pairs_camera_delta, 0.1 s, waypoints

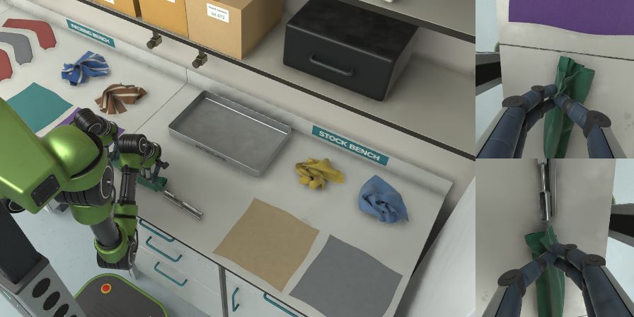R -312 70 1717, -4 70 72, -54 59 -60, 0, tips 0 -7 146, 12 4 148, -12 4 148. L -481 -11 1787, -4 69 72, 52 -60 61, 0, tips 0 7 146, 12 -5 147, -12 -4 148. Base. Camera 1437, -1 -64 -77

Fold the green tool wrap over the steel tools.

R: position x=+9 y=-18 z=+2 rotation rx=+0.3 ry=+0.1 rz=-0.2 thumb thumb_x=+0 thumb_y=+14 thumb_z=-7 index index_x=+0 index_y=-12 index_z=-6 middle middle_x=+0 middle_y=-13 middle_z=-6 | L: position x=+9 y=-19 z=+2 rotation rx=+0.4 ry=+0.2 rz=-0.1 thumb thumb_x=+0 thumb_y=-16 thumb_z=-8 index index_x=+0 index_y=+11 index_z=-6 middle middle_x=+0 middle_y=+14 middle_z=-7 | base forward=+0 left=+0 turn_left=+0.0
